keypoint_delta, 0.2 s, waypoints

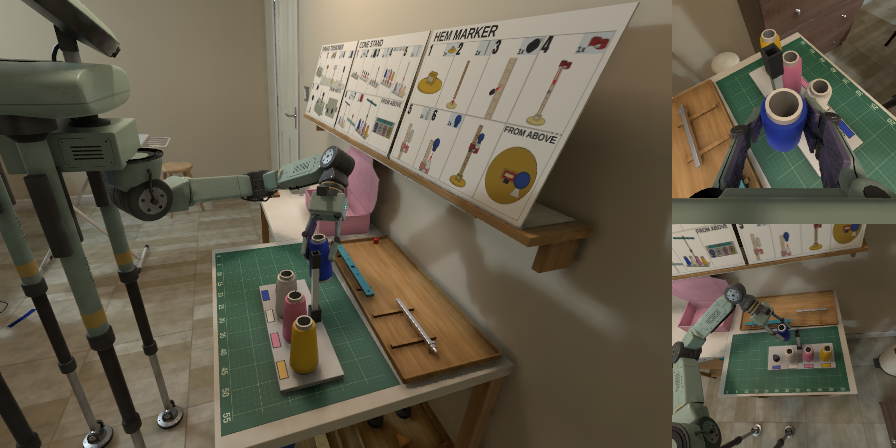R -23 394 670, -15 69 -71, -96 6 26, 49. Base. Camera 549, 2 43 90, 100 -4 0

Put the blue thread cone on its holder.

R462495516460498499482492509 B500500500
